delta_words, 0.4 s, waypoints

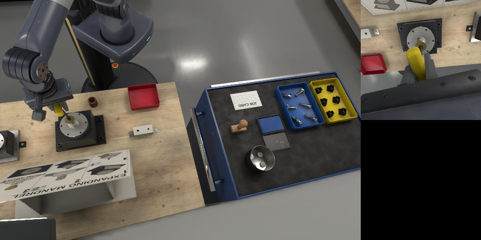R -286 691 303, 0 100 -1, -92 0 -40, 17. Base. Camera 936, 13 92 38, 99 -14 0

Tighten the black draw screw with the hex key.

R up 7 ccw 14 close 17 B500500500
